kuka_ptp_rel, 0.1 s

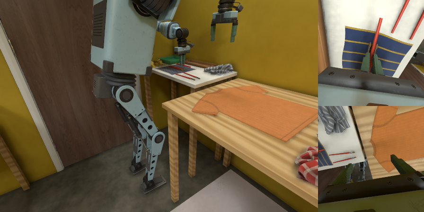R joints -16 130 21 125 111 -58 48, 376 -320 1038, 0 0 -100, 0 -100 0, 110. L joints 90 22 -99 97 73 -78 -12, 427 60 850, 0 0 -100, -100 1 0, 9. Torso joints 481. Base. Camera -375 -917 1127, 46 77 -44, 84 -53 -6

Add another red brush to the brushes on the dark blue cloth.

L: PTP_REL {A1 -0.19, A2 2.19, A3 -0.26, A4 0.57, A5 -0.23, A6 0.67, A7 -1.47}
L: GRIP(7.4)
